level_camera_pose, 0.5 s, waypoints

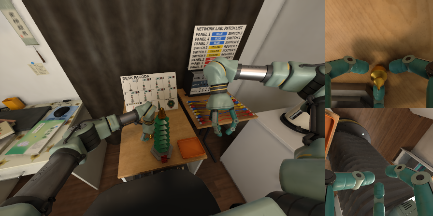R 235 351 263, 13 80 -58, 17 -59 -79, 22, tips 0 -16 133, 18 10 147, -18 11 146. L -75 604 404, 0 100 0, -24 0 97, 35, tips 0 26 132, 21 -12 132, -22 -13 132. Base. Camera 612, 0 66 75, 100 0 0
R559588316513580442517441421022t500500500i500500500m500500500 L481651351500600500476500597035t500500500i500500500m500500500 B500500500

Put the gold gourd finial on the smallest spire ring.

Ri500500501m500499500 L481651351500600500476500597020t500493500i493503500m507504500
